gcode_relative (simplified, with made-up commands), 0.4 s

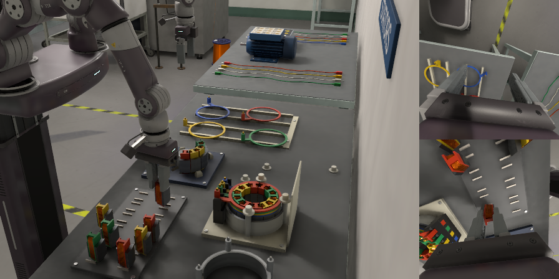R 484 -234 82, 0 0 -100, -99 15 0, 21. L 297 474 189, 0 0 -100, 0 100 0, 94. Base. Camera 893 -1087 687, -27 85 -46, 95 30 -1

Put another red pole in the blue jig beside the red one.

T1 G91 G1 X-13.2 Y65.1 Z33.9 A0.0 B-0.3 C-33.4 S13.1
T2 G91 G1 X-0.2 Y0.6 Z-0.2
